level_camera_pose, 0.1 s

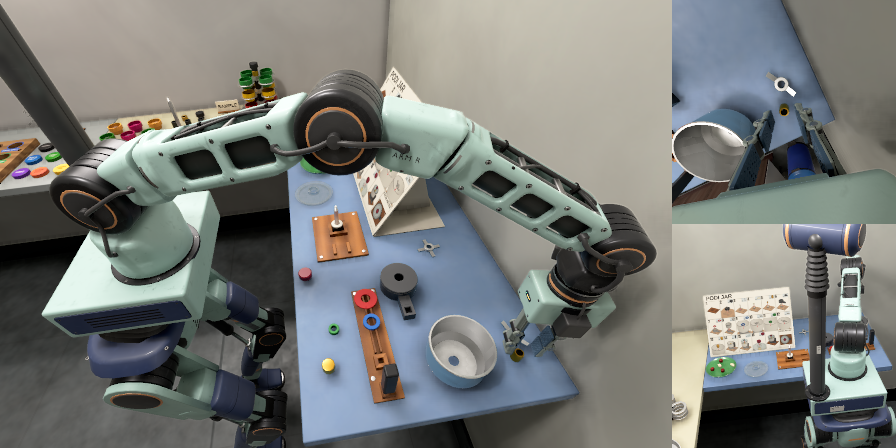R 317 581 258, 0 100 -1, 99 0 -12, 38. Base. Camera 1435, -4 70 71, 100 5 0
R579645314500600499599500488038 B500500500

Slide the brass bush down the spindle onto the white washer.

R579650314500600499599500488038
